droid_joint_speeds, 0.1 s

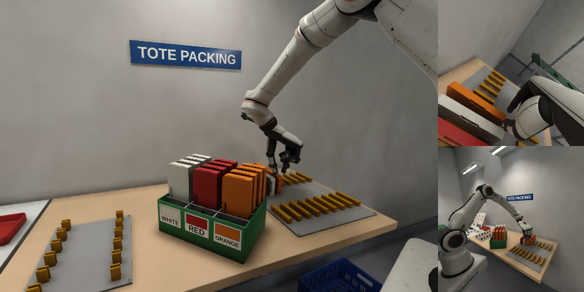R joints 17 38 89 -64 74 96, 609 -308 103, -1 -1 -100, -33 -94 1, 7, tips 21 46 177, 22 86 178, 9 62 106, -14 57 94, -30 56 84. Torso joints 542. Base. Camera 146 399 395, 74 -63 -24, -64 -77 2

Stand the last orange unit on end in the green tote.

[0.01, 0.09, 0.03, -0.01, -0.11, 0.12, 0.93, 0.000, 0.000, 0.000, 0.000, 0.000, 0.000, 0.000, 0.000, 0.000, 0.000, 0.000, 0.000, 0.000, 0.000, 0.000, 0.000, 0.000, 0.000, 0.00]
